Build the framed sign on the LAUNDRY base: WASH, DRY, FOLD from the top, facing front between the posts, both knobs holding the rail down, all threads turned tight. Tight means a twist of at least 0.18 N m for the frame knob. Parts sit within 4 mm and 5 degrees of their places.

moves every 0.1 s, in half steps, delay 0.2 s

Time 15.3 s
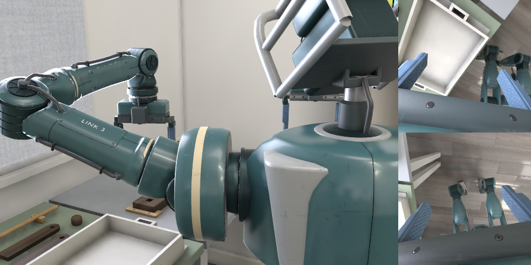C515 R566561481499600500599501485110e631519446 L467571472500600501599500485110e426529410

hold
R500496500 L500496500
R500486500e500486500 L500486500e500486500
R500472500e500472500 L500474500e500472500
R500460500e500460500 L500460500e500460500
R500452500e499456498 L500450500e502454499
R500450500e497456499 L500450500e502454499
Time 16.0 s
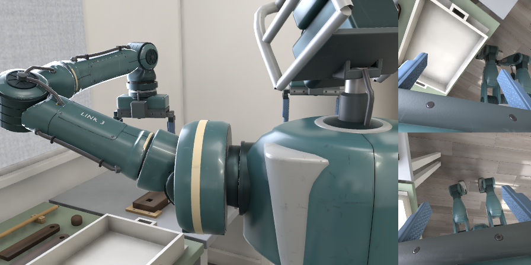C515 R566556481499600500599501485110e631514445 L467565472500600501599500485110e426524410

R500456500e500458500 L500456500e500458500
R500456500e500458500 L500456500e500456500
R500458500e500456500 L500456500e500456500
R500458500e500456500 L500458500e500458500
R500458500e500458500 L500460500e500458500
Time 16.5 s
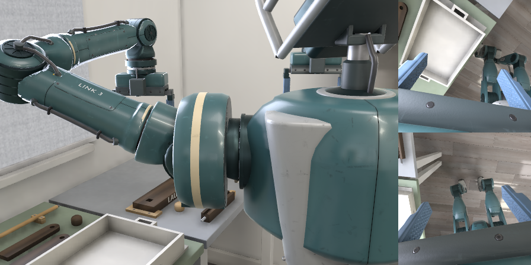C515 R566543481499600500599501485110e631503445 L467553472501600501599500485110e426512410

R500460500e500460500 L500460500e500460500
R500462500e500460500 L500460500e500460500
R500462500e500460500 L500460500e500460500
R500460500e500460500 L500460500e500460500
R500460500e500460500 L500462500e500460500
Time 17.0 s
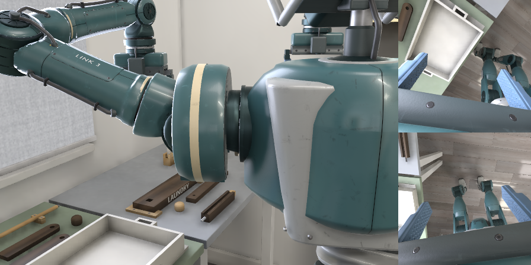C515 R566533481499600500599501485110e631492445 L467542472501600501599500485110e426501410

R500464500e501462502 L500466500e498464501
R500476500e504466502 L500476500e497470502
R500490500 L500488500
L500498500
R500500500
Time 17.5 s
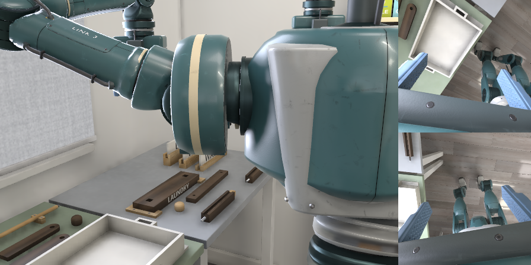C515 R566525481499600500599501485110e631483446 L467535472500600501599500485110e426493410

hold
hold
hold
B502498501
B506495504
B511490507
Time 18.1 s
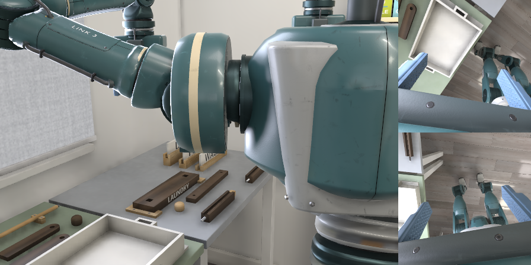C515 R566525481499600500599501485110e632483446 L467535472501600501599500485110e426493410

B516486510
B520482512
B524479515
B528475517
B532472520
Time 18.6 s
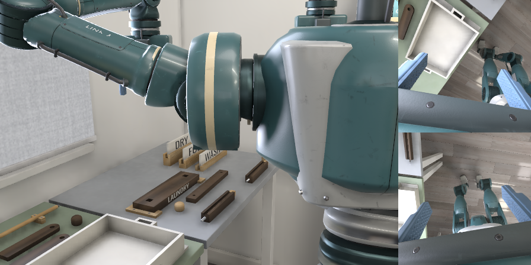C515 R570525488499600500599501488110e638483456 L472535475501600501599500488110e434493413

B535469522
B538467523
B540465524
B542464526
B543463527
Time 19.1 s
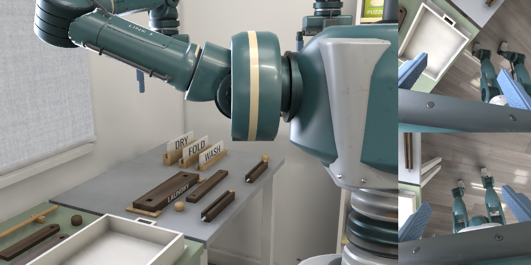C515 R580525505499600500600501496110e650483480 L482535485500600501600500496110e450493420

B544462527
B544462527
B544462527
B543463527
B542464526
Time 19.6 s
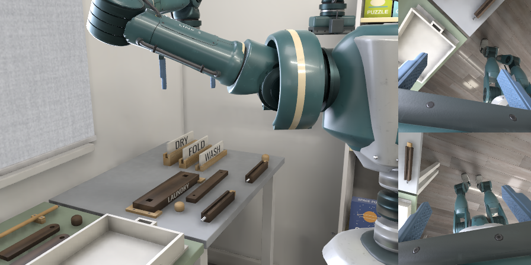C515 R590525528499600500600501506110e662483510 L495535498500600501600500506110e469493430

B540466525
B538468523
B535470521
B531472519
B527475517
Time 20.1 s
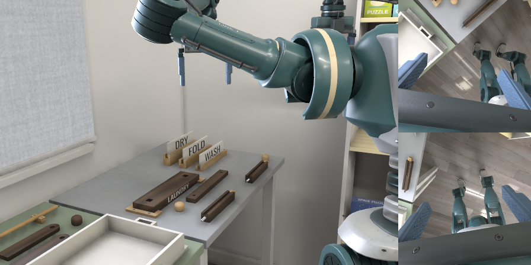C515 R596525549499600499599501515110e670483537 L505535511500600501599500515110e485493441

B523479515
B519483512
B515487509
B510491507
B506495504
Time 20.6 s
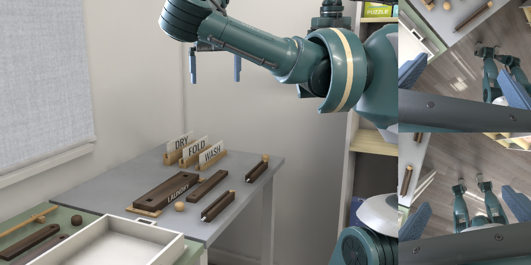C515 R600525563499600499598501520110e674483553 L511535520500600501598500520110e494493448

hold
hold
hold
hold
hold
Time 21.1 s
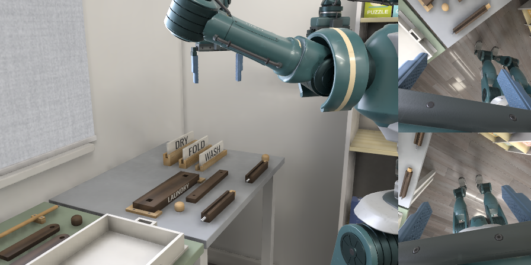C515 R600525565499600499598501521110e674483555 L511535521500600501598500521110e495493448

L501506502502496499500
L502514503503490498500
L501524506504480495500
L504534510506472494460
L506548513509462492460
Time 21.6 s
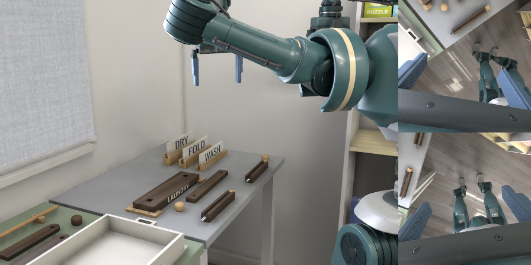C515 R600525565499600499598501521110e674483555 L512537522502600503596497529110e494495448

L505558516511454491460
L506560517512450488460
L508560516511450487460
L508562516511450484468
L506564517510448482500
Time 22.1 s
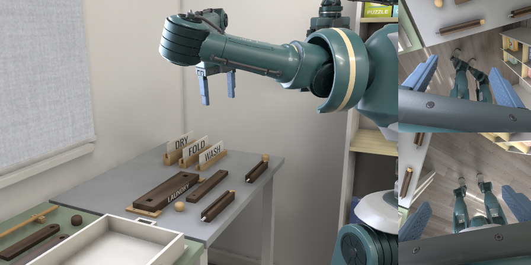C515 R600525565499600499598501521110e674483555 L513552526508599514576485563072e492506446

L506566517509446480500
L507566519509448480500
L506564517506450480500
L508560516505452478500
L506562517505452478500
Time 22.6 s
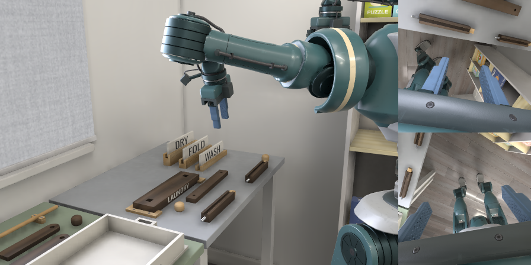C515 R600525565499600499598501521110e674483555 L515569531516595527535469588049e493504443

L506564517506450475500
L506562517505452474500
L506560517503454475500
L508560516502454473500
L508564516503454470500
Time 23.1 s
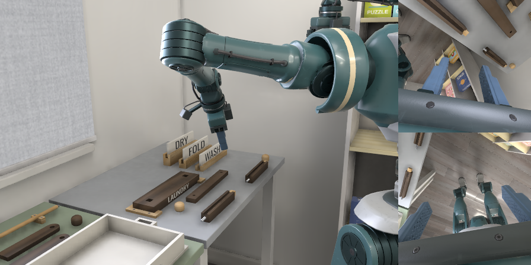C515 R600525565499600499598501521110e674483555 L517586536523589539486463592049e491508445

L506564517501454467500
L506564517501454467500
L506562517501456467500
L507560515499460468500
L505558516498460466500
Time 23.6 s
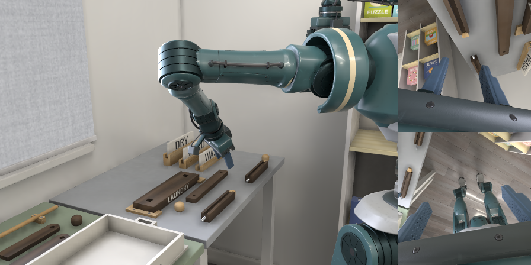C515 R600525565499600499598501521110e674483555 L519602541530581551440474576049e489519449

L505558516498462466500
L504550514498468471500
L504540510500474477500
L501526506499482484500
L502518503498490489500
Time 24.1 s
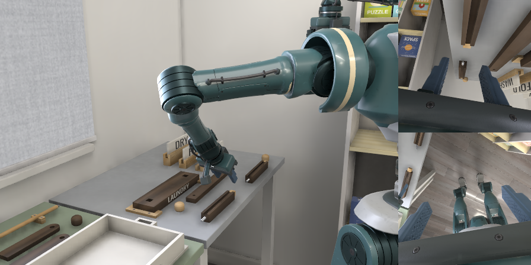C515 R600525565499600499598501521110e674483555 L520616545534572560415496553049e489531452

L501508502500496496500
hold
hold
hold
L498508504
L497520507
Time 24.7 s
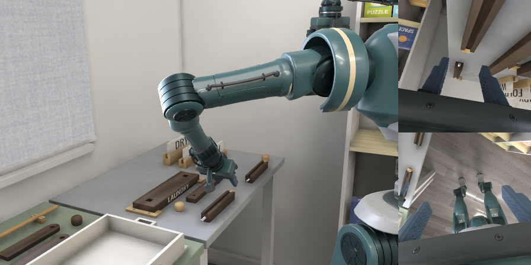C515 R600525565499600499598501521110e674483555 L520619545535571562413500549049e489534452

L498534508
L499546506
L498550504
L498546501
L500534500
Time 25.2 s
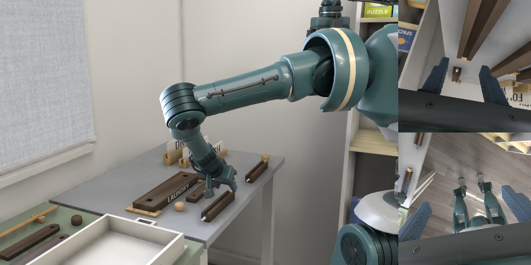C515 R600525565499600499598501521110e674483555 L520626546535571561413500549049e491542454

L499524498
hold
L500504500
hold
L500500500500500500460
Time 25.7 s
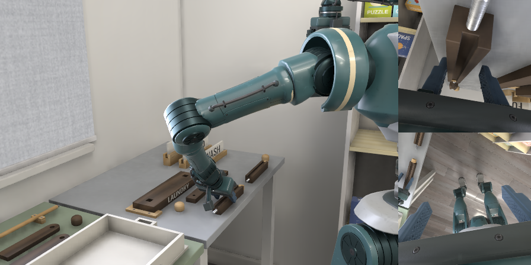C515 R600525565499600499598501521110e674483555 L520633547535571562413500549049e492547454

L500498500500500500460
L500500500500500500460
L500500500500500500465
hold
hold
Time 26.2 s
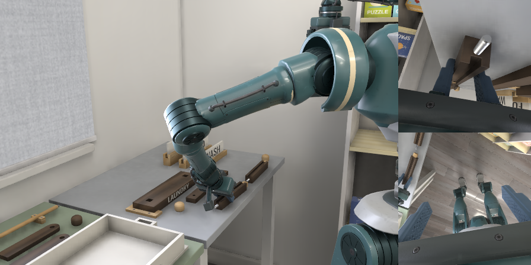C515 R600525565499600499598501521110e674483555 L520633547535571562413500549028e492547454

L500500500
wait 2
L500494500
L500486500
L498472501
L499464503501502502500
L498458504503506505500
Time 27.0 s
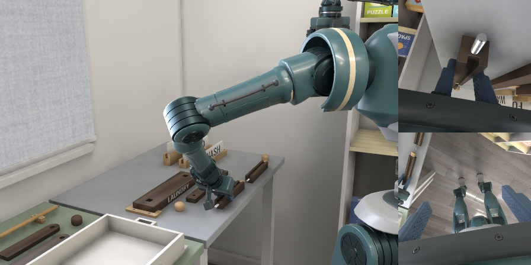C515 R600525565500600499598501521110e674483555 L520631546535571561413500549028e491544454

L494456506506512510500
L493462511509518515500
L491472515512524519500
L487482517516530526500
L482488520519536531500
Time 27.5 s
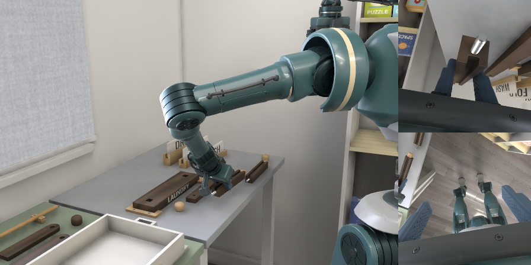C515 R600525565499600499598501521110e674483555 L518621548535571561419489558028e490538454

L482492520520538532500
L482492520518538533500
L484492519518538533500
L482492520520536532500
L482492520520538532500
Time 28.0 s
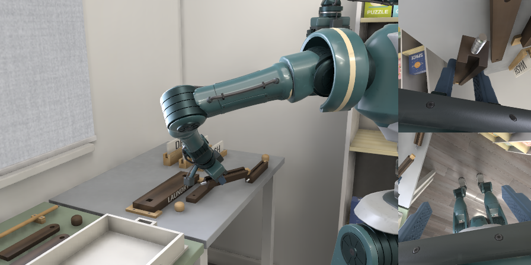C515 R600525565499600499598501521110e674483555 L514618553534571562449459576028e490541455

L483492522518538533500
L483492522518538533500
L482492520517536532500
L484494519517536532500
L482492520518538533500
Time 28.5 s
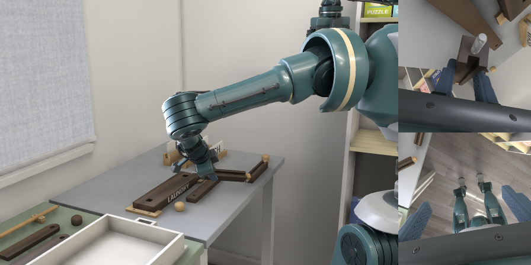C515 R600525565499600499598501521110e674483555 L509616559534571562492436577028e491545457

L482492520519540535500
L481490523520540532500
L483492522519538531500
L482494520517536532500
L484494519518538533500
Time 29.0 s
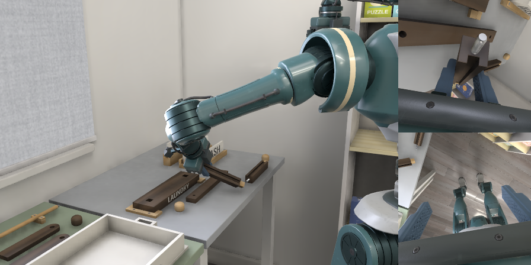C515 R600525565499600499598501521110e674483555 L504614564534571562537429560028e493550460

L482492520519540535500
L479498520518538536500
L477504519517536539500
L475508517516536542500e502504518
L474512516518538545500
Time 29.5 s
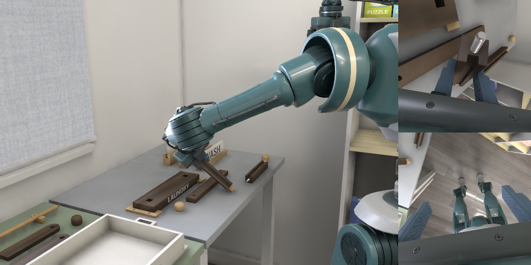C515 R601525565499600500598501521110e674483555 L501611570537569563571436529028e494554464

L473514517517540546500
L473516517517540546500
L473518517517538546500
L474520516517536546500
L474520516517538546500
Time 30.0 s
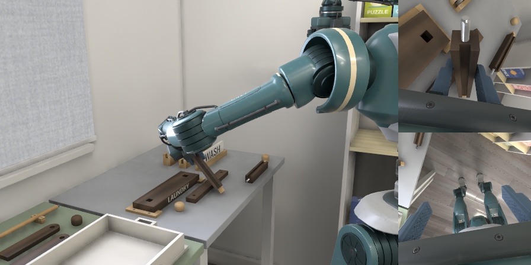C515 R601525565499600500598501521110e674483555 L496609576537568563591458491034e496558471

L474520516517538546500
L475518513513532541500
L482504516514524531500
L481500512513518525500
L486500508510514517500
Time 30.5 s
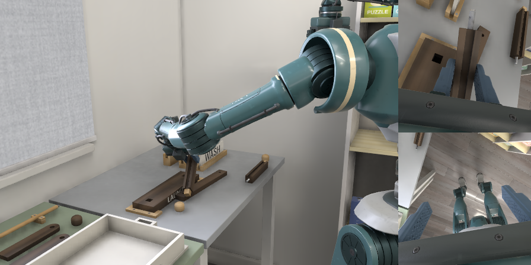C515 R600525565499600499598501521110e674483555 L491612580535571562591489461028e498560476

L486498508
hold
hold
L490498504
hold
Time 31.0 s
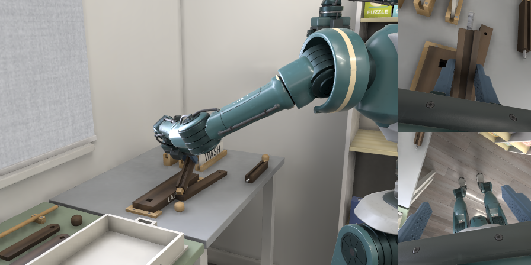C515 R601525565499600500598501521110e674483555 L491612581534571562589496455030e499560478

L492498502
L496498500
L499498498504504507500
L504496495
L510488494
L515478491
L519470488499502506500
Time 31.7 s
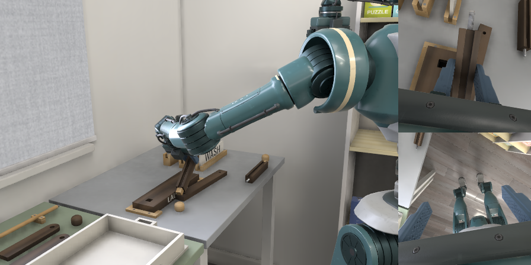C515 R600525565499600499598501521110e674483555 L493611580534571562589498454029e498560475

L521470485493502507500
L526478482486500508500
L530488479481500512500
L535498474474500516500
L538510470469500519500
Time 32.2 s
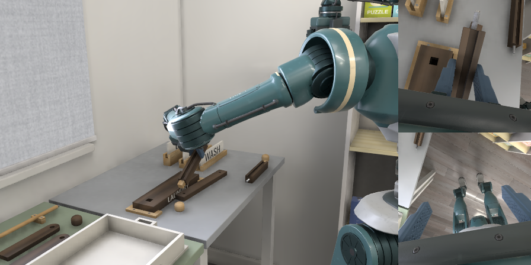C515 R600525565500600499598501521110e674483555 L499605576528578556588501453028e494554471

L538526470471500518500
L538544470473500517500
L539560469476500515500e509512518
L541568470478502514500
L537566473480502513500
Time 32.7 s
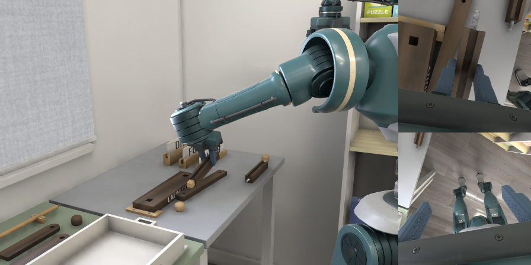C515 R600525565500600499598501521110e674483555 L509614568515593534588503453028e495553474

L532558476483500510500
L523540484488500507500
L514526489493500504500
hold
hold
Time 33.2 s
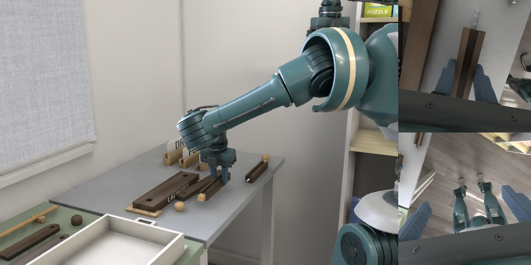C515 R600525565500600499598501521110e674483555 L516627563507597521587504452028e498559478

L500498500
hold
L500500500
L500504500498500501500
L500508500
L500508500
L500510500499500498500
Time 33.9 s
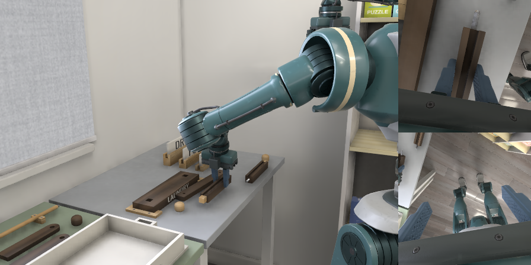C515 R600525565499600499598501521110e674483555 L516628562506598520588504452028e498559478

L500512500
L500510500497500499500
L500510500
L500508500
L501510497
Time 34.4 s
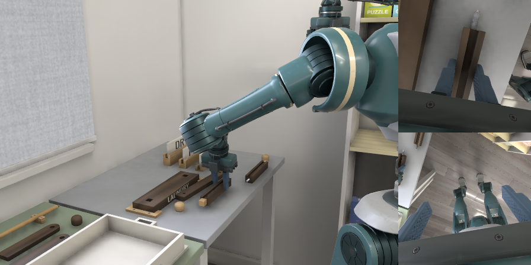C515 R600525565499600499598501521110e674483555 L516631562507598519588503452028e499560479

L501510497
L500512500497500499500
L500512500
L500508500
L500500500
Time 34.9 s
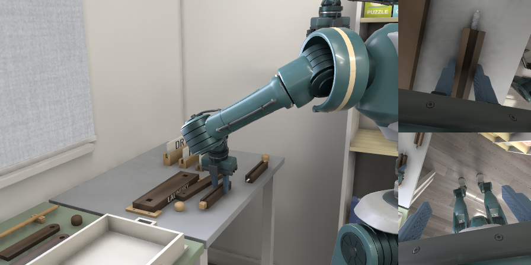C515 R600525565499600499598501521110e674483555 L516634562508598518588502452028e500562480

L499498498
hold
hold
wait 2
L500500500500500500521
hold
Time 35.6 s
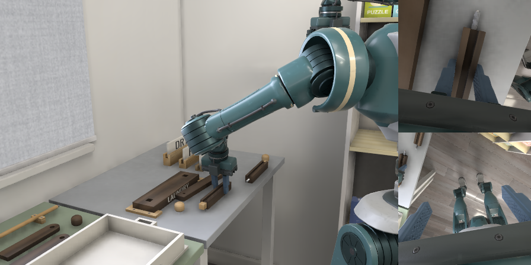C515 R600525565499600499598501521110e674483555 L516634562508598518588502452028e500562480

hold
hold
hold
L500494500
L500486500
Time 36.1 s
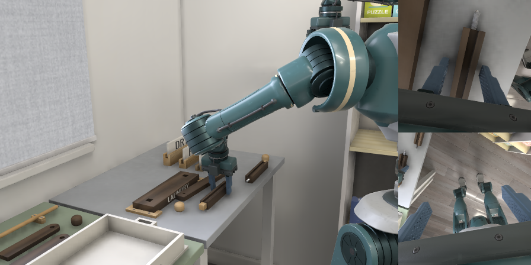C515 R600525565499600499598501521110e674483555 L516634562508598518588502452049e500562480

L499478498498500501500
L497472495493500504500
L493468488485500507500
L490468480477500512500
L486474473470500516500
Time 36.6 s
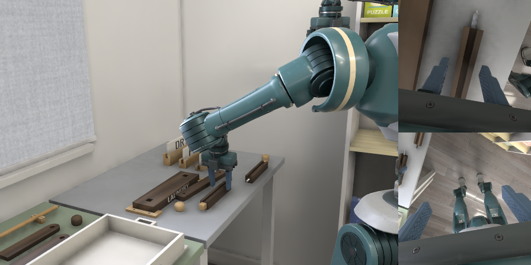C515 R600525565499600499598501521110e674483555 L515628561505599513587502452049e499559481

L483482468463500520500
L480488463459498521500
L479488461455498523500
L479488461456500524500
L481486462456500524500
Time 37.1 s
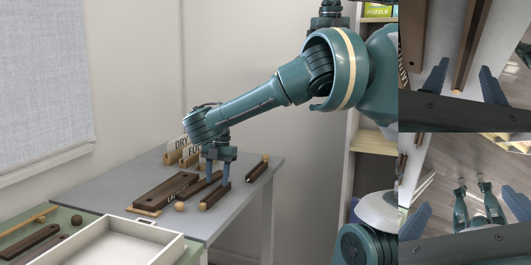C515 R600525565500600499598501521110e674483555 L511623552488597479588501452049e502558490

L481486462455498523500
L481486465459498521500e517488543
L484486470465500519500e511478538
L486488478473500517500e510480531
L492494484480500510500e507486524
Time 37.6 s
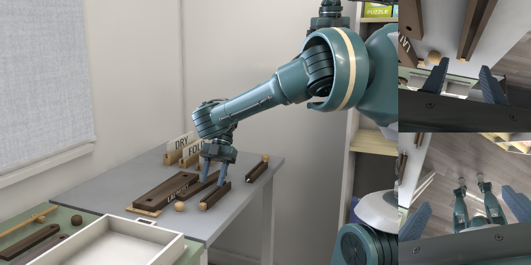C515 R600525565500600500598501521110e674483555 L506619543470579446588500452049e506556501

L494496490487500506500e503486517
L497498495
hold
hold
hold
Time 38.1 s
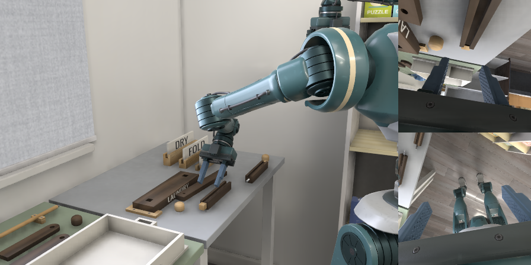C515 R600525565499600499598501521110e674483555 L505618540466571438588500452049e507554505

L500508500
L502520499e505500509
L503534501e511502514
L502544503
L501550502
L503550501
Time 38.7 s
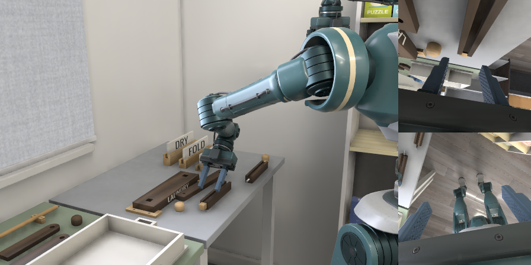C515 R600525565499600499598501521110e674483555 L505625540466571438588500452049e510555507

L503540501
L501526502
L500512500
hold
hold
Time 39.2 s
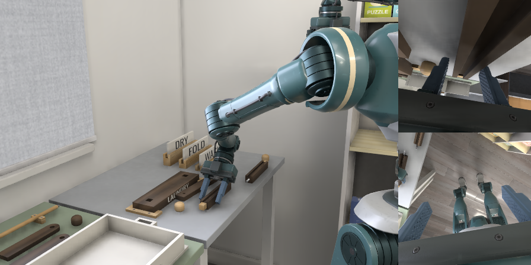C515 R600525565499600499598501521110e674483555 L506634541466571438588500452049e514559509

L500500500501500502460
L500500500501500502460
L500500500500500500460
L500500500500500500460
hold
hold
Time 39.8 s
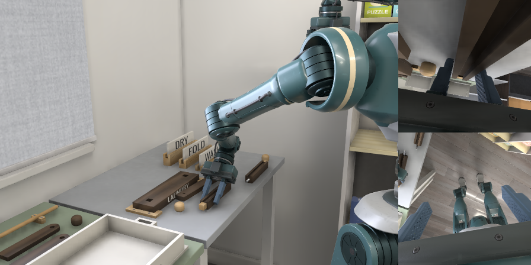C515 R600525565499600499598501521110e674483555 L506634540466571438588500452028e514559509

hold
hold
L500494500
L498484501
L498472501
L499462503501498497500
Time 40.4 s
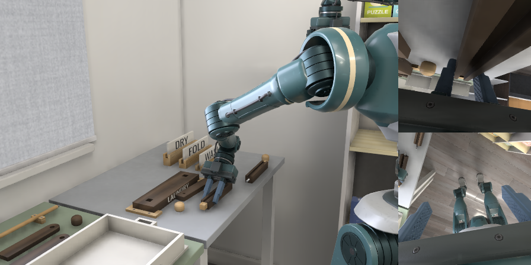C515 R600525565499600499598501521110e674483555 L506632541466571438588501452028e513559509

L498456508509498495500
L494456518515500491500
L491464524525500487500
L488474533533500482500
L485484540540500478500
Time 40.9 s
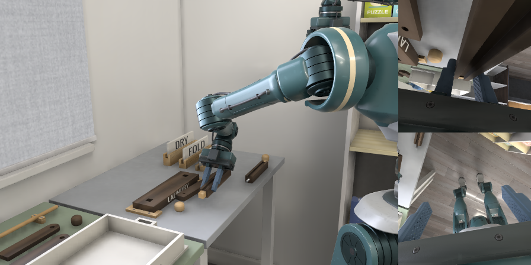C515 R600525565499600499598501521110e674483555 L504622544470579446588500452028e506553504

L482490544544500476500
L482492546545500475500e466476453
L483490548547498473500
L483488548548500475500
L483486548548500475500
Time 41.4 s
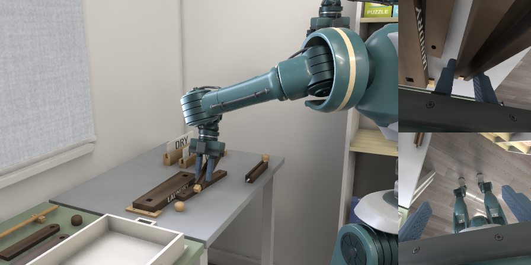C515 R600525565499600499598501521110e674483555 L500619555490598482588500453028e497547492

L483486548547500473500
L483486548547500473500
L483488548548500475500
L481488549548498475500
L481488549548498475500
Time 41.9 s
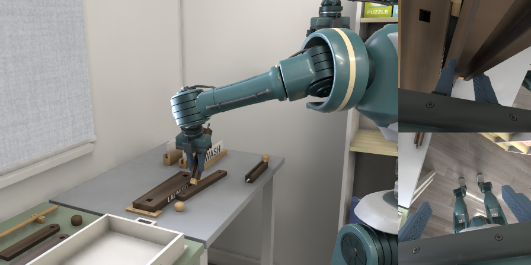C515 R600525565499600499598501521110e674483555 L495615568513596525588500452028e493546481

L482490546546500476500
L483494541539500479500
L487496532530500484500
L492496521522500489500
L494496513515500493500
